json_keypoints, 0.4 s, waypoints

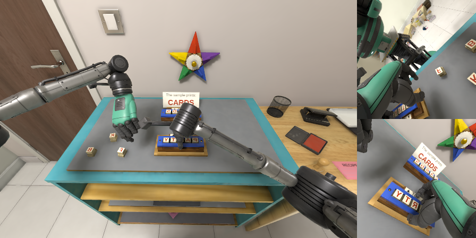R 471 4 62, -1 -2 -100, 100 1 -1, 33, tips 15 14 124, 15 79 125, 6 44 72, -10 40 62, -22 39 56. L 460 172 105, 2 -23 -97, 100 0 2, 20, tips 15 -22 124, 15 -72 126, 6 -43 74, -10 -40 66, -21 -39 60. Base. Head 1 36. Camera 145 2 474, 73 2 -69, 2 -100 0
{"right": {"points": [472.4, 6.8, 182.0, 444.7, 3.9, 62.3, 497.3, 4.4, 61.7], "thumb": [14.7, 13.6, 124.2], "index": [14.8, 79.0, 125.3], "middle": [6.3, 43.6, 72.0], "ring": [-9.7, 40.3, 61.9], "little": [-21.7, 39.2, 56.0]}, "left": {"points": [457.2, 199.7, 221.7, 480.0, 172.5, 105.3, 439.6, 172.4, 104.4], "thumb": [15.3, -22.2, 124.2], "index": [15.0, -71.8, 125.9], "middle": [6.5, -43.4, 74.3], "ring": [-9.9, -40.0, 65.9], "little": [-21.2, -38.8, 59.7]}, "base": [0.0, 0.0, 0.000], "head": [0.025, 0.624]}

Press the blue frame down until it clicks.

{"right": {"points": [472.8, 6.9, 193.1, 445.2, 3.9, 73.4, 497.8, 4.4, 72.8], "thumb": [14.8, 13.7, 124.2], "index": [14.8, 79.2, 125.3], "middle": [6.3, 43.2, 73.4], "ring": [-9.7, 40.1, 65.4], "little": [-20.6, 38.0, 57.7]}, "left": {"points": [457.1, 199.6, 221.7, 479.9, 172.4, 105.4, 439.6, 172.3, 104.5], "thumb": [15.3, -22.4, 124.2], "index": [14.8, -71.7, 125.9], "middle": [6.4, -43.3, 73.7], "ring": [-10.0, -40.4, 65.4], "little": [-20.9, -38.7, 59.8]}, "head": [0.023, 0.621]}
